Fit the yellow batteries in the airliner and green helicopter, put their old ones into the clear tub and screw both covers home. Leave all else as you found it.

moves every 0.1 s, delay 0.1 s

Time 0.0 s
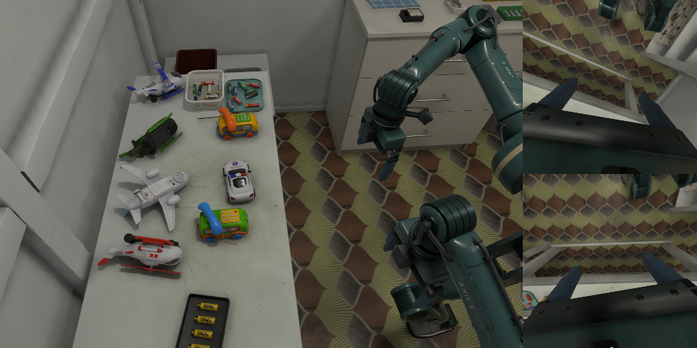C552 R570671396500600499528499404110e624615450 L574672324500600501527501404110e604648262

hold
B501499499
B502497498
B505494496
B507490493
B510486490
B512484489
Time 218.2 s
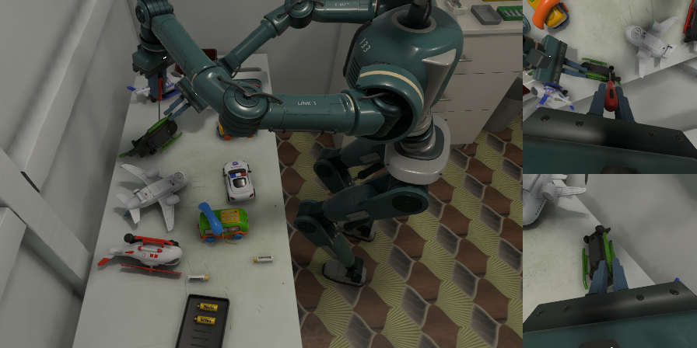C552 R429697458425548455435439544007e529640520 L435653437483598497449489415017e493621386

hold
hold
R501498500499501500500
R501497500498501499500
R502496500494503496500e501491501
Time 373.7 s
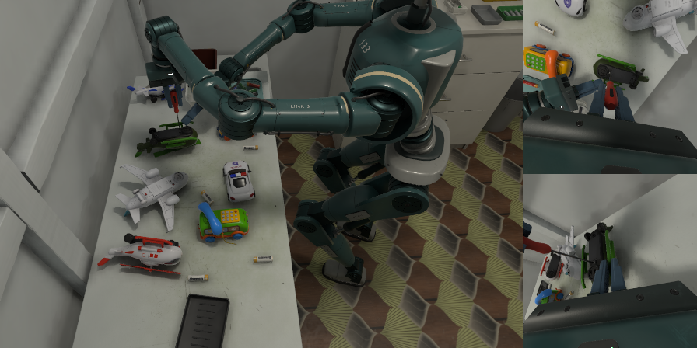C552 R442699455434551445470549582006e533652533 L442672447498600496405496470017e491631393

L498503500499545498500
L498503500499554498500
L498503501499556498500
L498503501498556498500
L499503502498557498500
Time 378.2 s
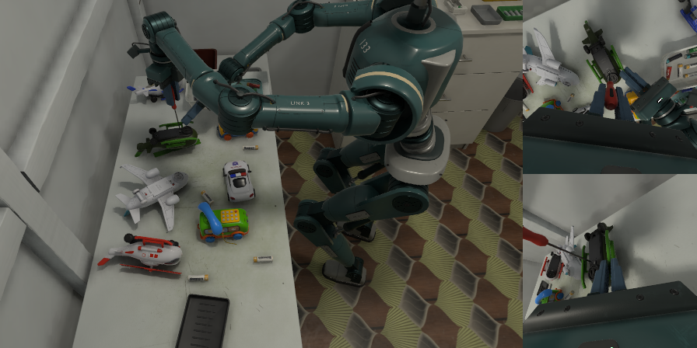C552 R442699455434551445470549582006e533652533 L440670448498600496534504594017e490629395

L500500498501444502500
L501500498501444502500
L501500499501444503500
L501500499501444503500
L501500499502444502500e501496497
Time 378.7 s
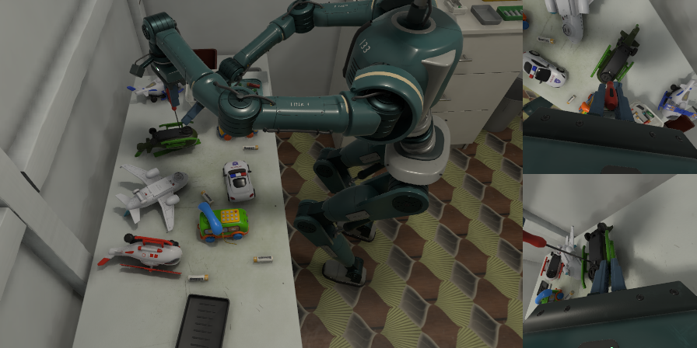C552 R442699455434551445470549582006e533652533 L441670447497600495425501566017e491630394

L502500500502444502500
L502499500502444502500
L502500500501448502500
L501500500501468501500
L500500500
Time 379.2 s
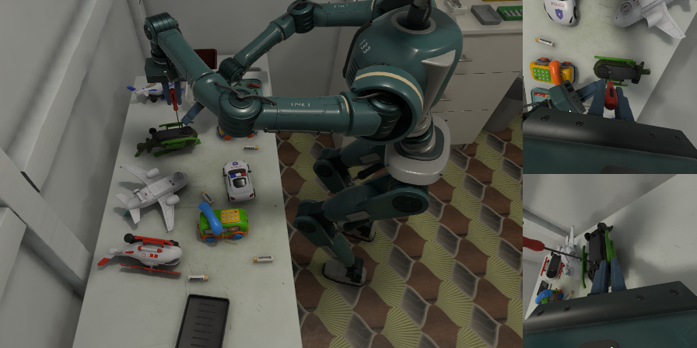C552 R442699455434551445470549582006e533652533 L441670447498600495402497478017e491629393

L500500500500498500500
L500500500
hold
hold
L499502500
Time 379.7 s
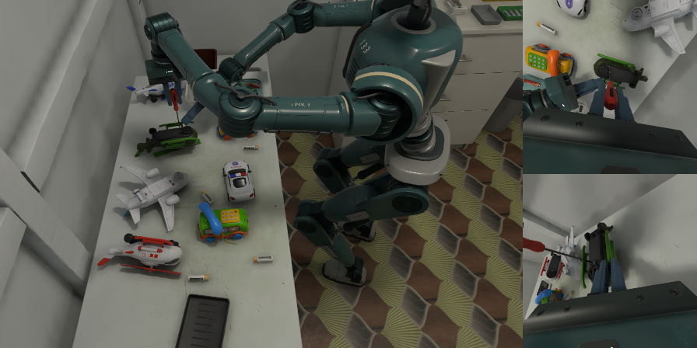C552 R442699455434551445470550582006e533652533 L442670447498600495405496469017e491629393

L499504500
L500506500
L500507499500504500500
L499505499499524499500
L499503500499545498500
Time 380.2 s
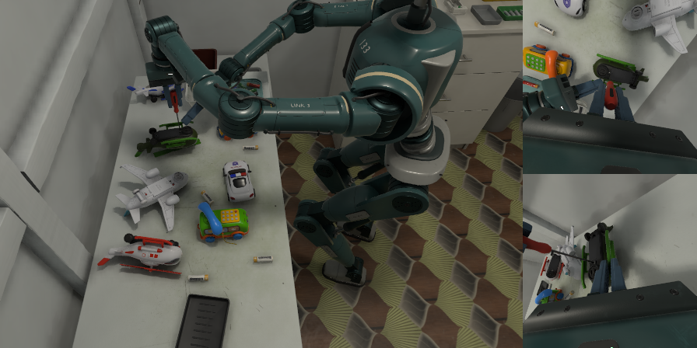C552 R442699455434551445470549582006e533652533 L441672447498600496403497476017e491630393

L499503500498554498500
L499503500498556498500
L499503500498557497500
L499503501498557497500
L500503501498557497500
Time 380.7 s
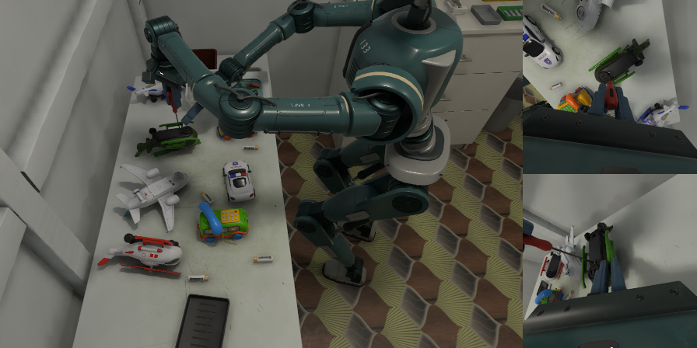C552 R442699455434551445470549582006e533652533 L441672447497600496430501571017e491630393

L500503501498557497500
L500503500498556497500
L501503500498556497500
L501503500498557497500
L501503500498557497500
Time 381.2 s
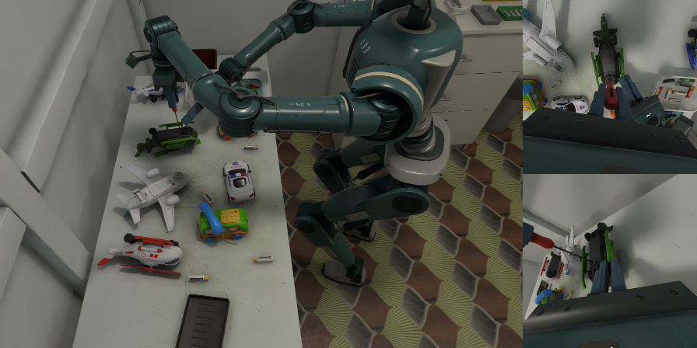C552 R442699454434551445470549582006e533652533 L441672448497600496530505595017e491630394

L501503500498556497500
L501503500497556498500
L502503500497557498500
L501503499497557498500
L501503499498556497500
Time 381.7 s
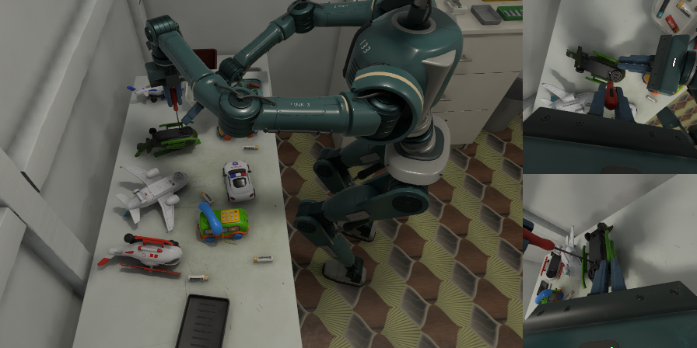C552 R442699454434551445470549582006e533652533 L441672448497600496598504519017e491630393

L501503498498556497500
L501503498497557498500
L500503498497557498500
L500503498498556498500
L500503498498556498500
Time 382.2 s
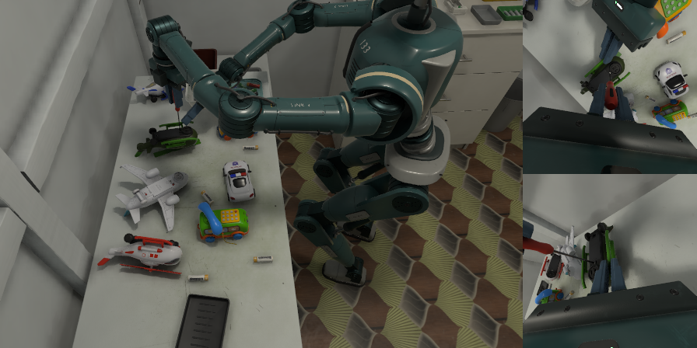C552 R442699454434551445470549582006e533652533 L442672448498600496563499422017e491630393

L500503498497557498500
L499503498497557498500
L499503498498556498500
L499502498498552498500
L499498499499533499500
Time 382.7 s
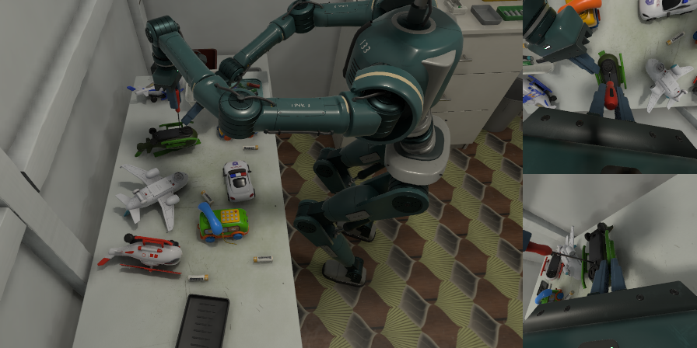C552 R442699455434551445470549582006e533652533 L442672447498600496463496407017e491630393

L500493500499508500500
L500493501500478501500
L500497501501455502500
L500499501502446502500
L500500501502445502500
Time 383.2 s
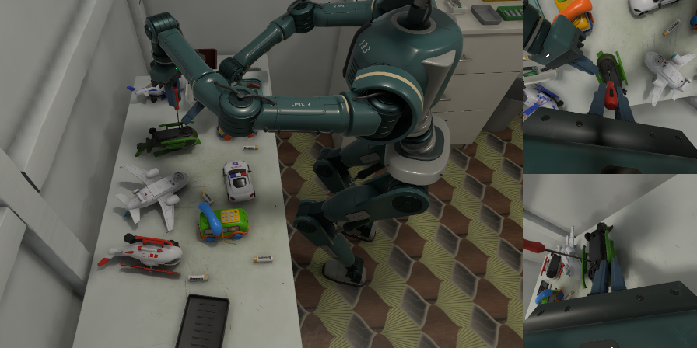C552 R442699455434551445470550582006e533652533 L442670447498600495489495401017e491629393

L500500501502444502500
L500500501502444502500e500497500
L500500501501444502500
L499500501501444503500
L499500501502444503500
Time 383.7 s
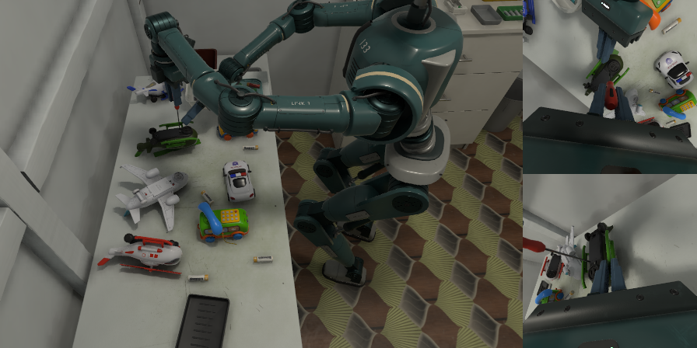C552 R442699455434551445470549582006e533652533 L442670448498600496576499435017e491628394

L499500501502445502500
L499500500502444502500
L499500500501444502500
L499500499501444502500
L499500500502444503500
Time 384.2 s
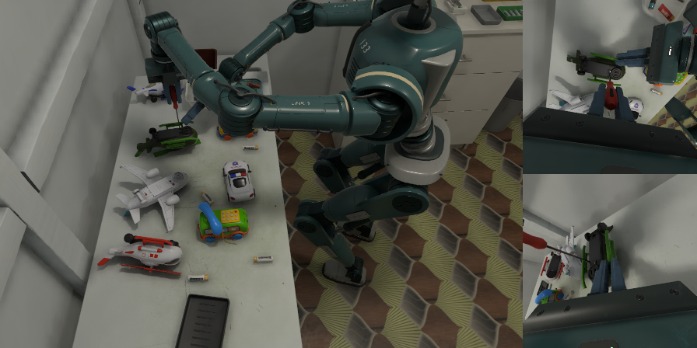C552 R442699455434551445470549582006e533652533 L441670448498600495589504546017e491629394

L499500499502445503500
L499500499502444502500
L499500499501444502500
L500500499501444502500
L500500499502444502500
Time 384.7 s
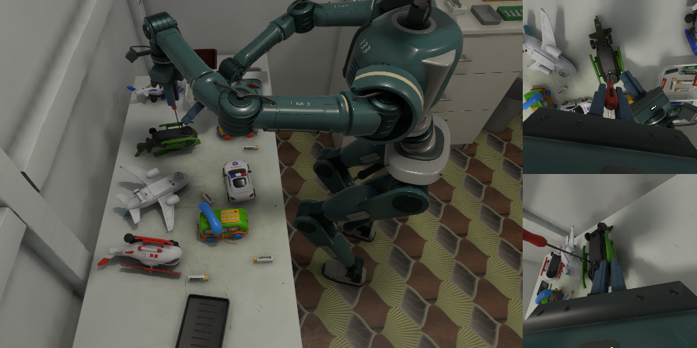C552 R442699455434551445470550582006e533652533 L441670448497600495502505600017e491629394

L500500499502444502500
L501500499501444502500e500497500
L501500499501444502500
L501500499502444502500
L501500499502444502500
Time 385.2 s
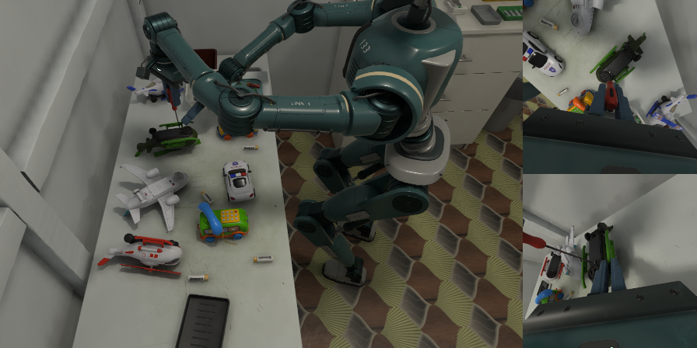C552 R442699455434551445470550582006e533652533 L441670447498600495413500549017e491629393

L501500500501444502500
L501500500501448502500
L501500500501468501500
L500500500
hold
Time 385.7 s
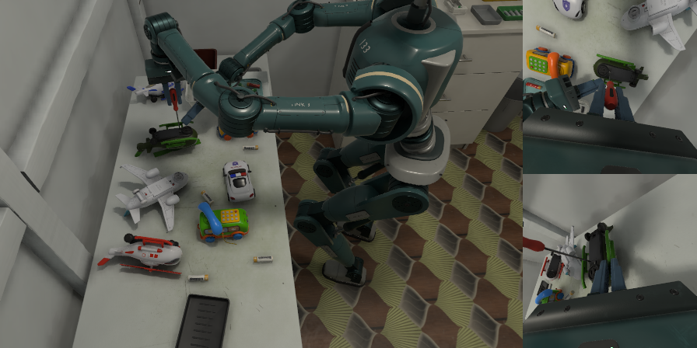C552 R442699455434551445470550582006e533652533 L441670447498600495405497470017e491629393

L500500500500500500500
hold
hold
L500502500
L500505500
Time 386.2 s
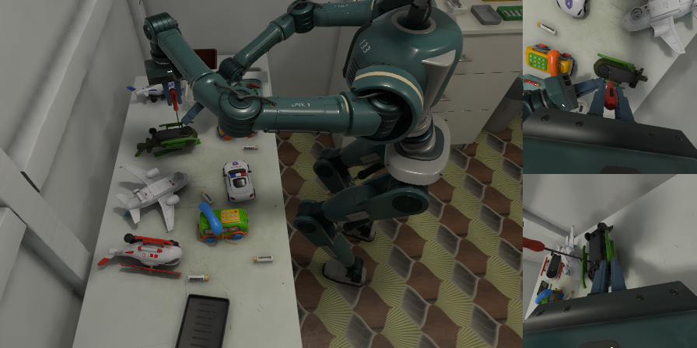C552 R442699455434551445470550582006e533652533 L441670447498600496405497469017e491629393

L500507500
L499507499500504500500
L499504499500524499500
L499503500499544498500
L499503500498554498500
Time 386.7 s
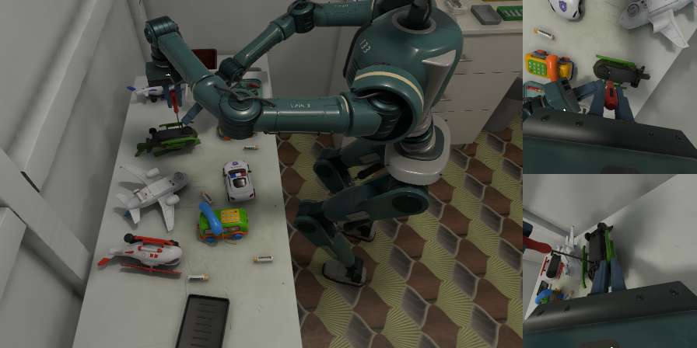C552 R442699455434551445470549582006e533652533 L441672447498600496401497484017e491630393

L499504501499556498500
L499504501499556497500
L499504501499557497500
L500503501499557497500
L500503501499557497500
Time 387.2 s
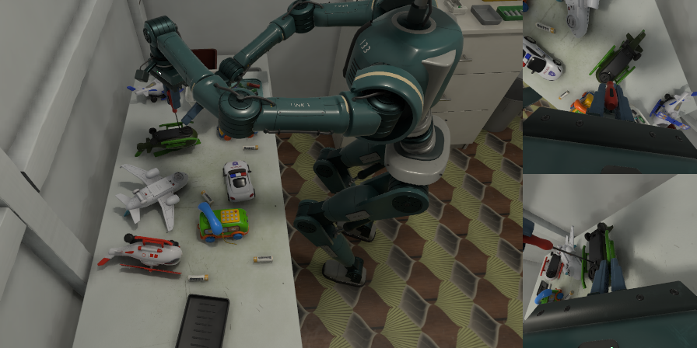C552 R442699455434551445470549582006e533652533 L441672447498600496446502584017e491630393

L501504501499557497500
L501503501498557497500
L501503501498556497500
L501504501498556497500
L502504501498556497500
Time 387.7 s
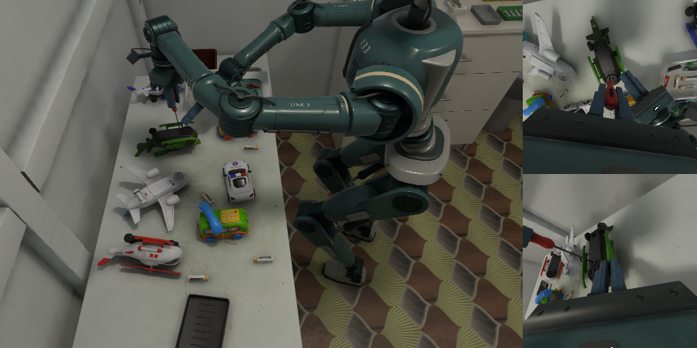C552 R442699455434551445470549582006e533652533 L440672448498600496539505592017e491630394

L502503500498557497500
L502503500498557496500
L502503499498556496500
L502503499498556497500
L502503499498557497500
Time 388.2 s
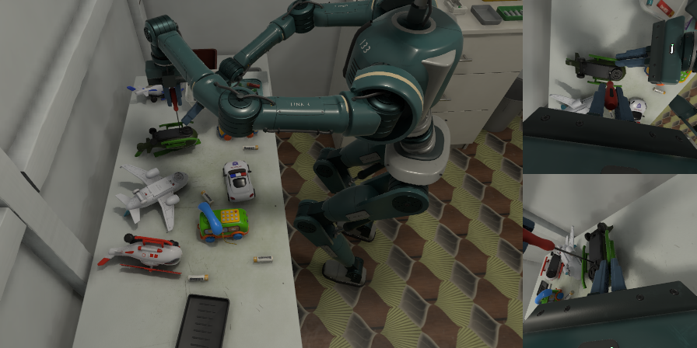C552 R442699455434551445470549582006e533652533 L441672448498600496600502499017e491630394

L501503499498557497500
L501503498498556497500
L501503498498556497500
L501503498498556498500
L500503498497556498500
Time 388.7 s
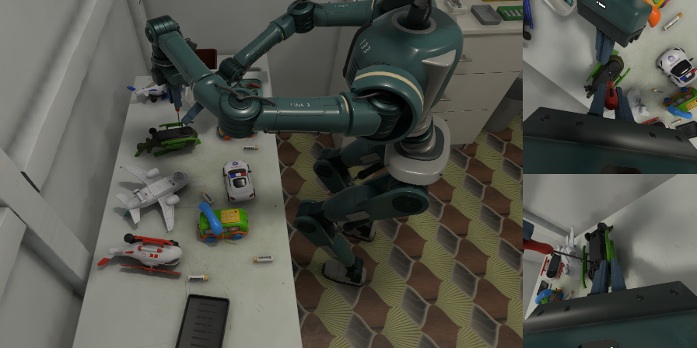C552 R442699455434551445470549582006e533652533 L442672448498600496546497411017e491630393

L500503498497557497500
L499503498498557497500
L499502498498552498500
L500498499499533499500
L500493499499508500500
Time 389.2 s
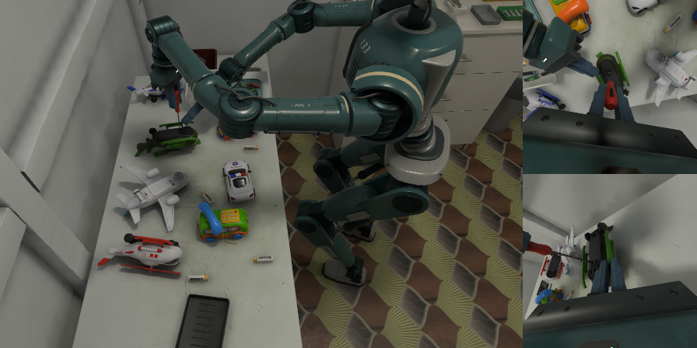C552 R442699455434551445470549582006e533652533 L442672447498600496451495413017e491630393

L500493500500478501500
L500497502501455502500
L500500502502446502500e500497501
L500500501502445502500
L500500500501444502500
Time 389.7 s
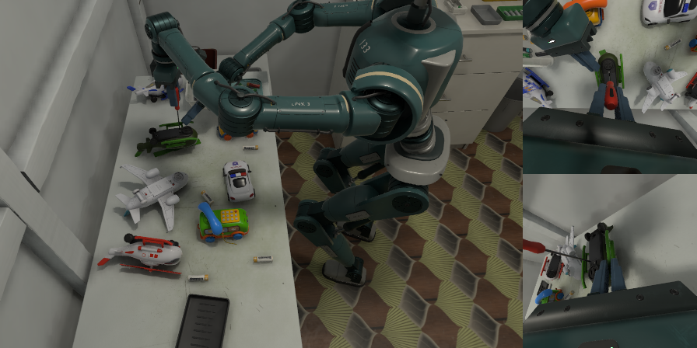C552 R442699455434551445470550582006e533652533 L442670448498600495512495401017e491628393

L500500501501444502500
L499500502501444502500
L499500501502445503500
L499500500501445503500
L499500500501444502500
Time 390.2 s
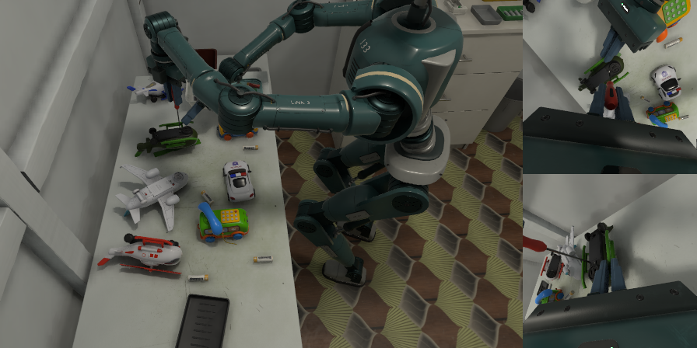C552 R442699455434551445470550582006e533652533 L441670448498600495593500463017e491629394

L499500501502444502500
L499500500502444502500
L499500499501444502500
L499500499501445502500
L499500500501445503500
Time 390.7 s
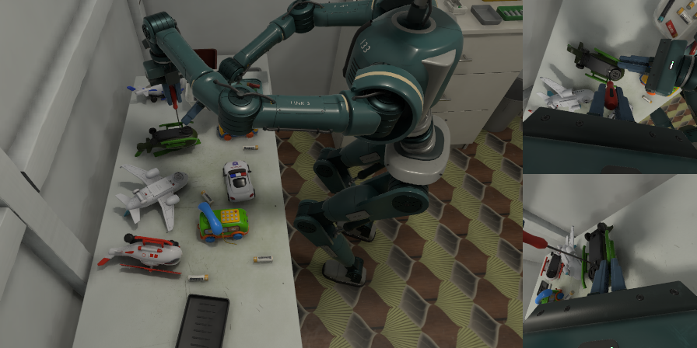C552 R442699455434551445470549582006e533652533 L441670448499600496583503556017e491629395

L499500499501444503500
L500500499501444502500e500497500
L500500499501444502500
L500500499502444502500
L500500499502444502500
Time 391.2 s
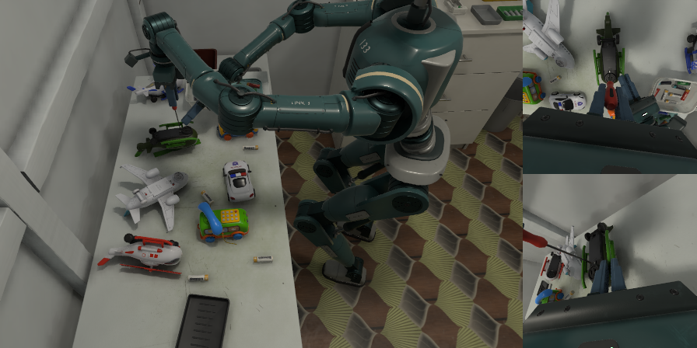C552 R442699455434551445470550582006e533652533 L441670447498600496491504599017e491628394

L500500499501444502500
L501500499501445502500
L501500499501445502500
L501500499501444502500
L501500500501444502500
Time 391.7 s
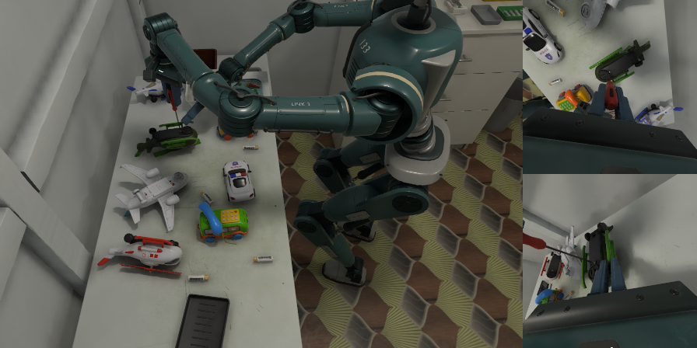C552 R442699455434551445470550582006e533652533 L441670447498600496404499529017e491629393

L501500500501448502500
L501500500501468501500
L500500500500489500500
L500500500500498500500
hold
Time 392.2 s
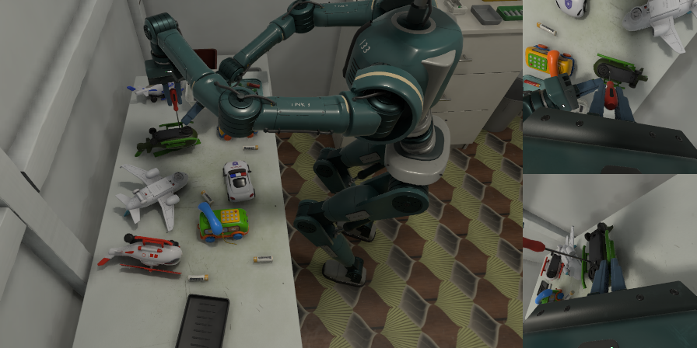C552 R442699455434551445470550582006e533652533 L441670447498600495405497469017e491629393

hold
L499502500
L499504500
L500506500
L500507500500504500500
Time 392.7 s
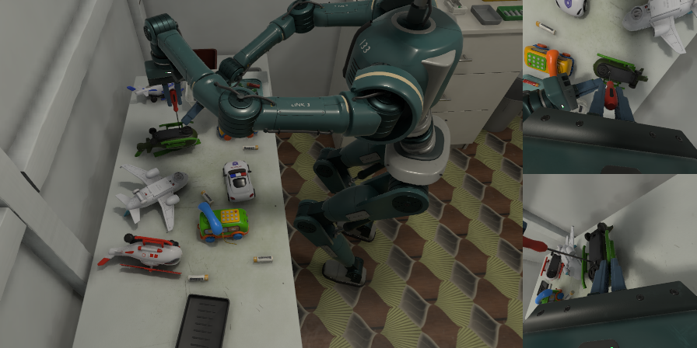C552 R442699455434551445470550582006e533652533 L441671447498600495405496469017e491630393

L499505499500524499500
L499504499499545498500
L499504500498554498500
L499504500498556498500
L499504500498556497500
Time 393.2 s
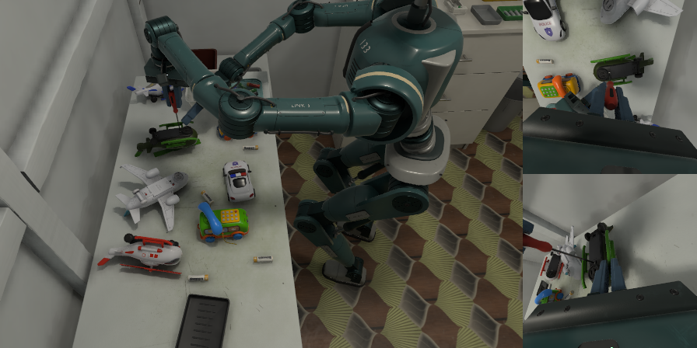C552 R442699455434551445470549582006e533652533 L441672447497600496403498525017e491630393

L499504500498557497500
L499504501498557497500
L499504501498557497500
L500504501498556497500
L500504500498556498500
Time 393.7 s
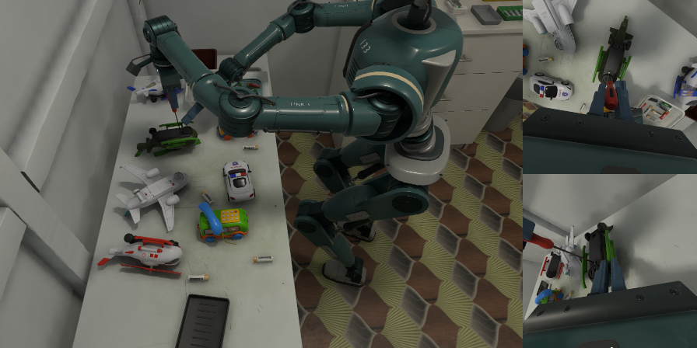C552 R442699455434551445470549582006e533652533 L440672447498600496477504597017e491630394

L501504500498556497500
L501504500498557497500
L501504500498557497500
L501504500498556497500
L501504500498556497500
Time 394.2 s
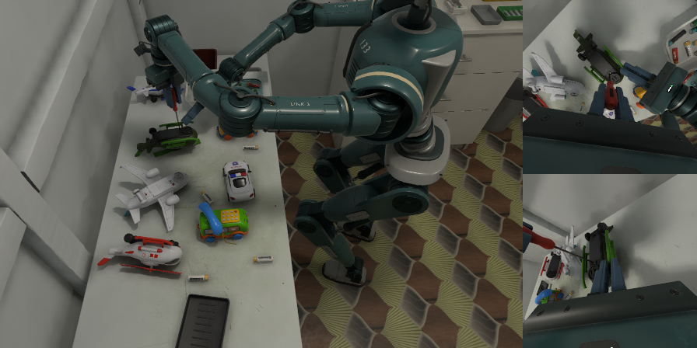C552 R442699455434551445470549582006e533652533 L441672448498600496581504559017e491630394

L501504499498557497500
L501504499498557497500
L501504499498556498500
L501503499498557498500
L501503498498557498500
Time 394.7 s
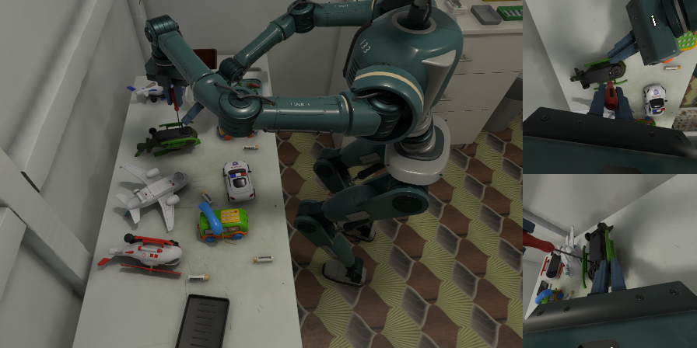C552 R442699455434551445470549582006e533652533 L442672448498600496590500456017e491630394

L500504498498556498500
L500504498498556498500
L500503498497556498500
L499503498497557498500
L499504498498557498500
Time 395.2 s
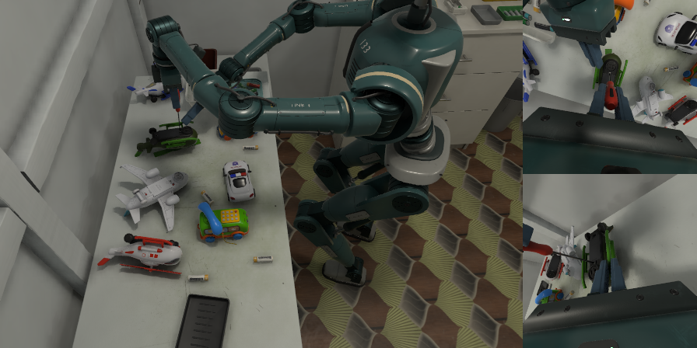C552 R442699455434551445470549582006e533652533 L442672448497600496505496400017e491630393

L499503498498553498500
L499498499499533499500
L499494500
L500493500
hold
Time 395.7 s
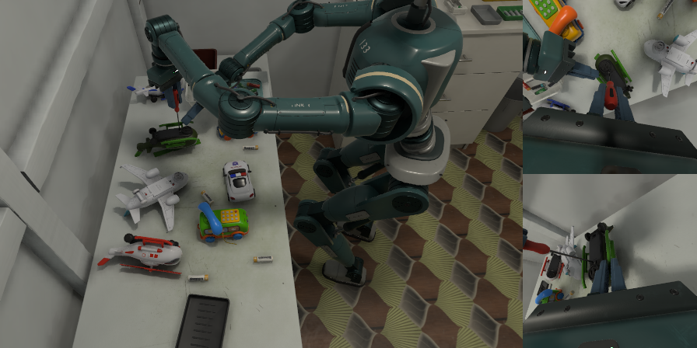C552 R442699455434551445470550582006e533652534 L441671447497600496446495416017e491629393

hold
hold
R500499500501500500500 L500496500
R499497500503499502500 L500490499
R496494501507496505500 L500484493
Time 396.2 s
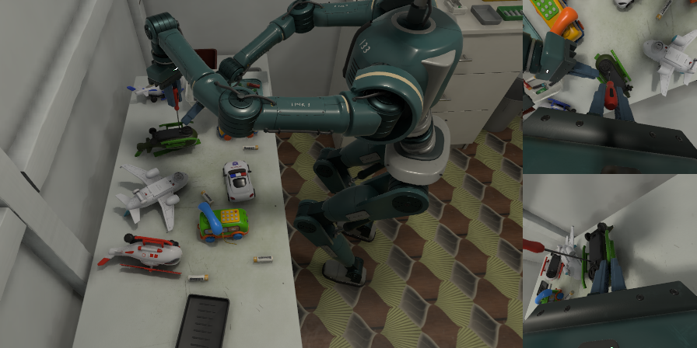C552 R442699455434551445470549582006e533652533 L442669447497600496446495416017e491629393

R493492502511493509500 L501481485e503487490
R490493503517490513500 L502482477e504489483
R488495504521488516500 L502486473
R488497504522487517500 L501490476
R488497503522487517500 L501494484
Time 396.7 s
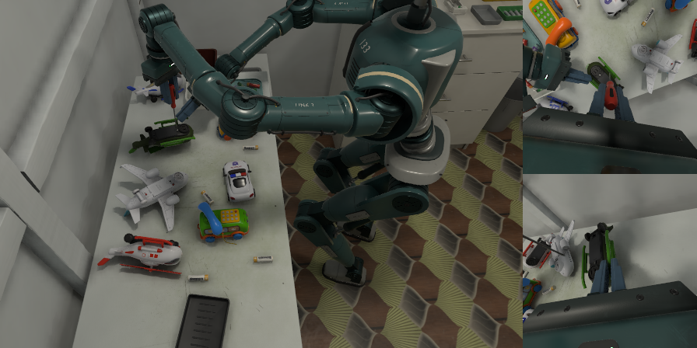C552 R438697456432552449450519585006e531646530 L442660438497600496446495416017e493624386

R488498503523487516500 L501497493
R489499503523487516500
R489500503522488517500
R489500503521488516500e499505492
R491501501520489514500e499507492
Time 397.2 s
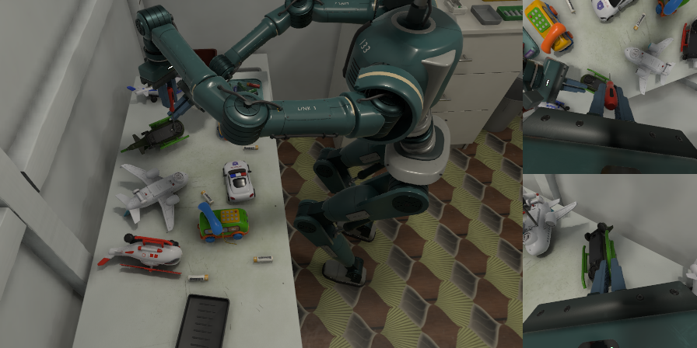C552 R431696457427551453432461562006e529643523 L443658433497600496446495416017e494624383

R492502502518490513500e500507494
R494502501513492510500e500510496
R496502501508495506500
R498500501
hold
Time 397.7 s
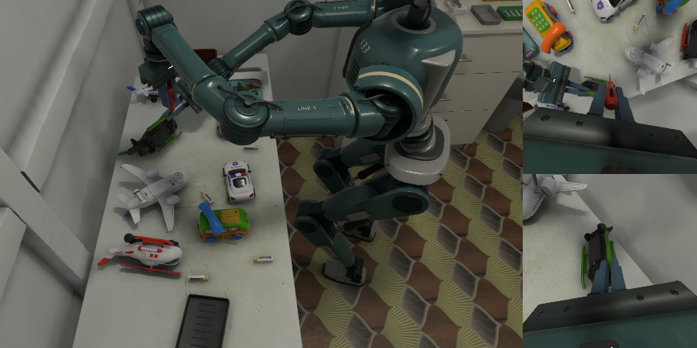C552 R428698458425549455434436539006e529646521 L443658433497600496446495416017e494624383

R499499500500500501500
hold
hold
hold
R500501500
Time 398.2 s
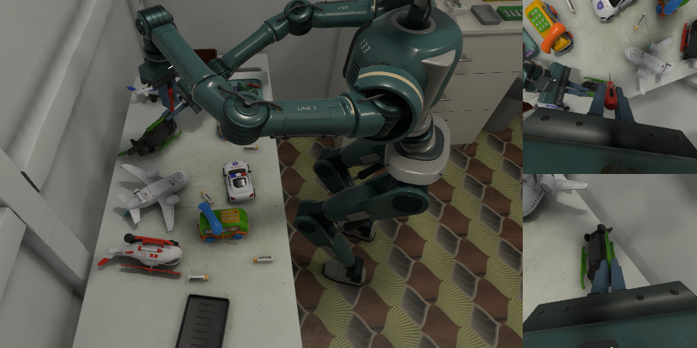C552 R427697458425549455435435539006e529646520 L443658433497600496446495416017e494624383

R500502500
R500503500
R500504500
R501506500
R500500500500500500500
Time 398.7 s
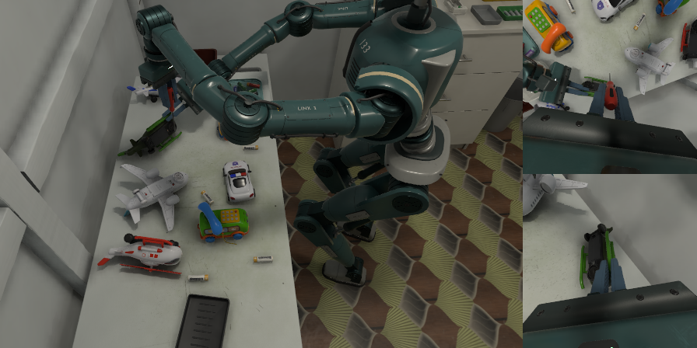C552 R427698458425547454435435539006e529647520 L443658434497600496446495416017e494624383

hold
R501500500
hold
hold
hold
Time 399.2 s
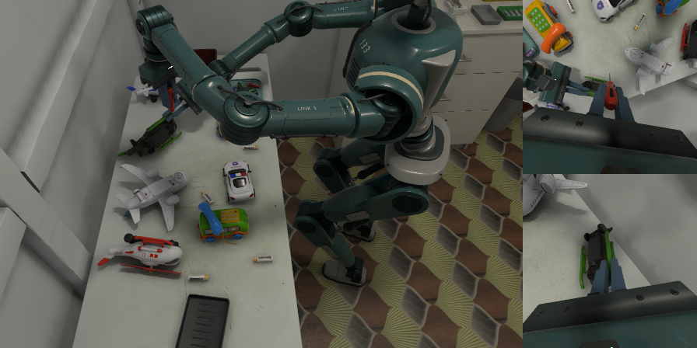C552 R427698458425547454435435539006e529647520 L443658433497600496446495416017e494624383

R500500500500500499515
R500500500500499499512
hold
hold
hold
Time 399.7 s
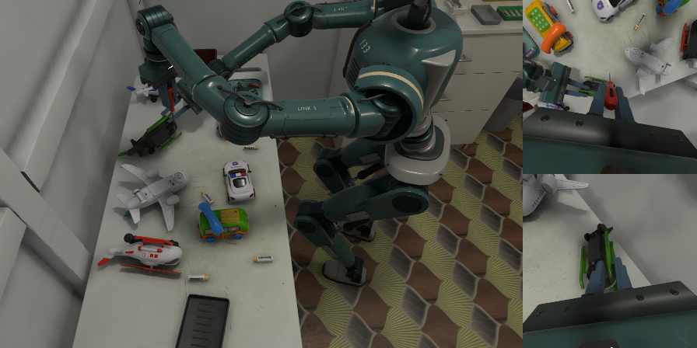C552 R427698458425548454434435539018e530647520 L443658433497600496446495416017e494624383

R502498499
R504496498
R506489497e500497509
R508481496
R509472496
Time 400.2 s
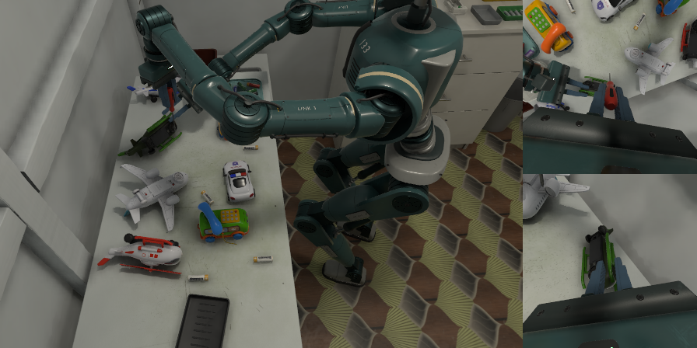C552 R429695457425548454434435539018e530645524 L443658433497600496446495416017e494624383

R509467496
R507472498500500499500
R504480499
R502490499
hold
